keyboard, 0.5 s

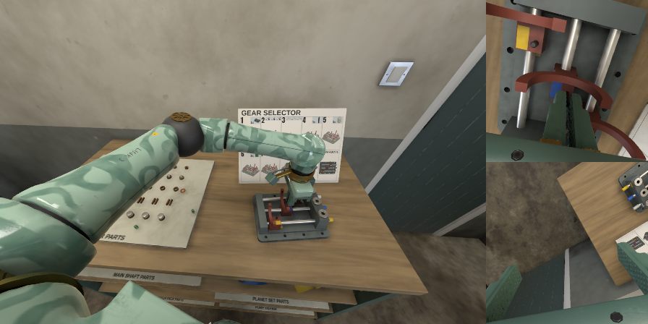R 509 43 210, 0 100 0, -93 0 36, 110. L 154 445 313, 0 100 1, -6 -1 100, 5. Base. Camera 524, 0 66 75, 100 0 0

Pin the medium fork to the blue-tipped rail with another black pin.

L> f11 s1 x5
